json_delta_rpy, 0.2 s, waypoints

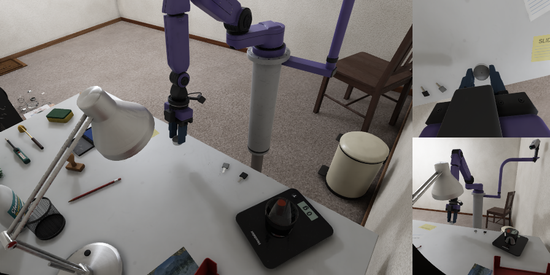R 453 -87 87, 22 -2 -98, -10 -99 0, 37. Camera 876 444 674, -55 -51 -67, -64 77 -6

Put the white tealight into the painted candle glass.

{"arm": {"position": {"x": 18.1, "y": 50.7, "z": 9.0}, "rotation": {"roll": 0.0, "pitch": 0.0, "yaw": 7.5}, "grip": 0.37}}
